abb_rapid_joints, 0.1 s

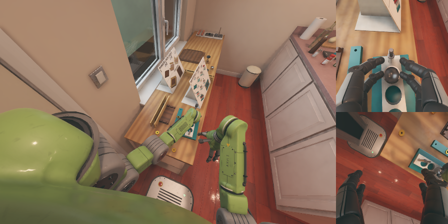R joints -14 -47 85 78 126 149 104, 379 -95 991, 2 12 -99, 85 53 9, 126, tips 18 -74 147, 18 74 147, -18 74 147, -18 -74 147. L joints -22 1 50 34 149 61 -81, 652 20 849, 58 -2 -82, -4 -100 0, 32, tips 18 24 147, 18 -24 147, -18 -26 147, -18 25 147. Torso joints 775. Base. Camera 102 26 1613, 55 22 -81, 37 -93 0
T_ROB_R: MoveAbsJ [-14.1,-47.1,85.5,78.1,125.9,149.0,103.9], vmax, fine, tool0;
T_ROB_R: g_MoveTo 126.1;
T_ROB_R: Set_thumb [18.4,-73.8,146.7];
T_ROB_R: Set_index [18.4,73.6,146.7];
T_ROB_R: Set_middle [-18.4,73.6,146.7];
T_ROB_R: Set_ring [-18.4,-73.6,146.7];
T_ROB_L: MoveAbsJ [-22.0,1.0,50.1,34.2,149.3,61.2,-81.3], vmax, fine, tool0;
T_ROB_L: g_MoveTo 32.2;
T_ROB_L: Set_thumb [18.5,23.9,146.6];
T_ROB_L: Set_index [18.4,-24.3,146.5];
T_ROB_L: Set_middle [-18.4,-25.7,146.8];
T_ROB_L: Set_ring [-18.4,25.2,146.5];
Set_torso [775.5];
Set_base [0.0,0.0,0.0];

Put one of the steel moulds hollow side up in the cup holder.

T_ROB_R: MoveAbsJ [-14.0,-47.0,85.5,78.0,125.9,149.0,103.9], vmax, fine, tool0;
T_ROB_L: MoveAbsJ [-21.9,1.9,48.4,33.6,149.5,59.6,-80.4], vmax, fine, tool0;
T_ROB_L: g_MoveTo 32.6;
T_ROB_L: Set_thumb [18.5,23.9,146.5];
T_ROB_L: Set_index [18.4,-24.9,146.3];
T_ROB_L: Set_middle [-18.4,-10.5,142.7];
T_ROB_L: Set_ring [-18.4,10.5,141.8];
Set_base [0.0,0.2,0.0];
